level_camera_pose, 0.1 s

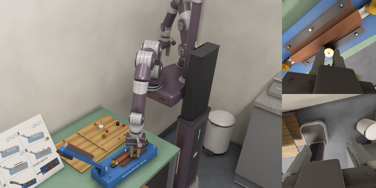R 207 874 2011, 0 100 0, 63 0 77, 94. L 18 1039 1137, 0 100 1, 100 0 2, 22. Base. Camera 1127, 2 51 86, 100 -5 0
R552719753500600500563500577094 L505760534500600501600500502022 B500500500

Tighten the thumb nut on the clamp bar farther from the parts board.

L504760534500600500600500508037
